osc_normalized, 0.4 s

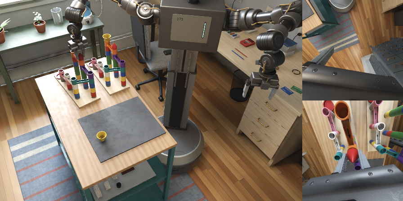R 130 -667 296, 1 1 -100, -69 72 0, 34. L 539 329 476, 1 0 -100, 0 100 0, 110. Base. Camera 1524 -93 1368, -70 -6 -71, -11 99 3

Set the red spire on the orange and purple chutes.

[0.000, -0.001, -0.101, 0.000, 0.000, 0.000, 0.99, 0.000, 0.000, 0.000, 0.000, 0.000, 0.000, -1.00, 0.000, 0.000, 0.000]
